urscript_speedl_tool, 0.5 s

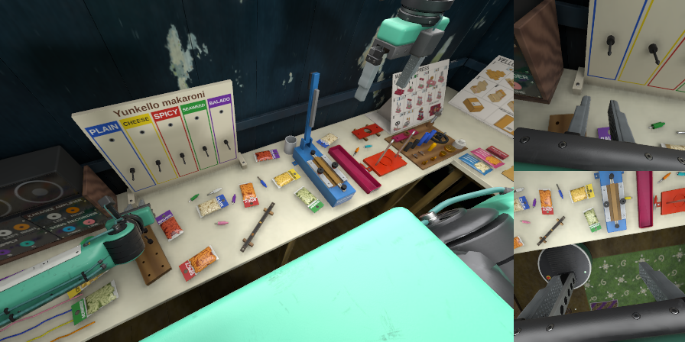R 268 227 415, 0 100 0, 90 0 44, 110. L -382 601 341, -37 52 77, 90 0 43, 26. Base. Camera 747, 1 78 63, 100 -1 0

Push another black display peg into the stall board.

speedl(in_tool([0.000, 0.000, 0.000, 0.00, 0.00, 0.00]), a=5) # right
rq_move(0) # right
speedl(in_tool([-0.043, -0.005, -0.027, -0.01, -0.70, -0.01]), a=5) # left
rq_move(194) # left
set_base([0.000, 0.000, 0.000])
